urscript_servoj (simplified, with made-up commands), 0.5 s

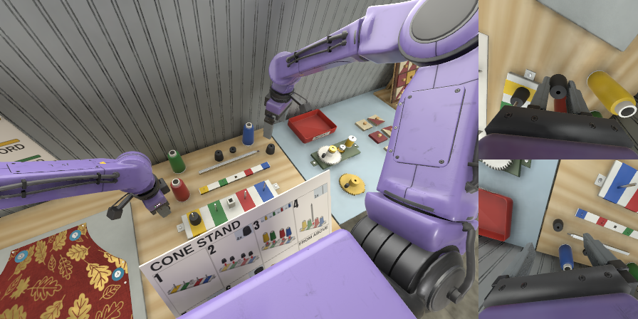R joints 145 27 3 96 -14 -61 -7, 520 -358 144, 0 0 -100, -50 87 0, 94. L joints 122 20 43 112 -53 -58 11, 430 86 59, 0 0 -100, 97 25 0, 34. Torso joints 709. Base. Head -25 54. Camera 117 -30 635, 53 -25 -81, -42 -91 0
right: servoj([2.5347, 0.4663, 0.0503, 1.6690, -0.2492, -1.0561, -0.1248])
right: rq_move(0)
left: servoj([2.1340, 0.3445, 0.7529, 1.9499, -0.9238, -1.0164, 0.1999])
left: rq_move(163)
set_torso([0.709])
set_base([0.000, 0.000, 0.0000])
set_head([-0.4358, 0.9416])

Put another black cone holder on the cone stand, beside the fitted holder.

left: servoj([2.2207, 0.0858, 0.9674, 1.8837, -0.6883, -1.1247, 0.3940])
left: rq_move(254)
set_base([0.000, 0.000, -0.0001])
